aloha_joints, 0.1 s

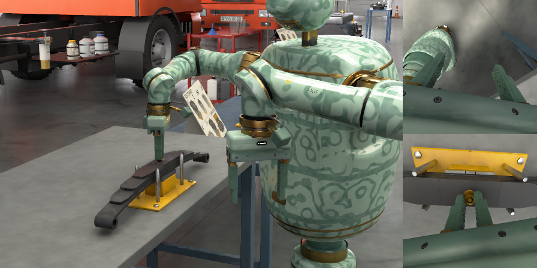R joints 120 90 -119 136 -127 102 -131, 324 -364 124, 1 0 -100, 56 83 1, 16. L joints 109 65 -88 121 142 -121 -11, 406 292 228, -1 -1 -100, 95 -31 -1, 79. Torso joints 305. Base. Camera 989 1192 619, -44 -86 -25, -89 46 0
[1.907, 1.142, -1.543, 2.108, 2.477, -2.106, -0.186, 0.72, 2.093, 1.568, -2.073, 2.379, -2.222, 1.772, -2.282, 0.15, 0.305, 0.000, 0.000, 0.000]

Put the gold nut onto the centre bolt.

[1.909, 1.139, -1.543, 2.107, 2.479, -2.107, -0.185, 0.72, 2.084, 1.568, -2.072, 2.377, -2.226, 1.766, -2.181, 0.00, 0.304, 0.000, 0.000, 0.000]
